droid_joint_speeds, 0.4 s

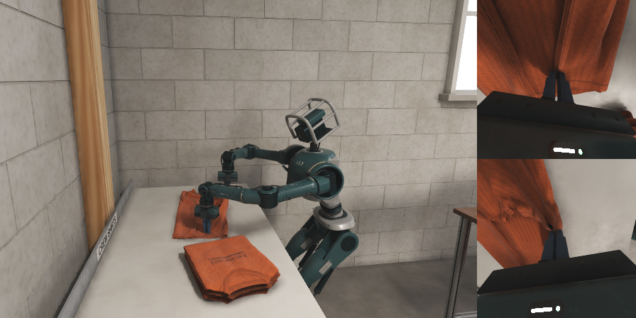R joints 92 40 -85 102 90 -94 155, 470 -158 896, 6 1 -100, -100 5 -6, 2. L joints 84 21 -84 57 83 -89 -81, 600 158 818, 0 -1 -100, -89 46 0, 6. Torso joints 287. Base. Camera 670 1663 1527, -14 -96 -23, -99 14 0

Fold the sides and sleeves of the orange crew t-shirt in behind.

[0.00, 0.00, 0.00, 0.00, 0.00, 0.00, 0.00, 1.00, 0.00, 0.03, 0.00, 0.05, 0.00, 0.00, 0.02, 1.00, 0.000, 0.000, 0.000, 0.000]
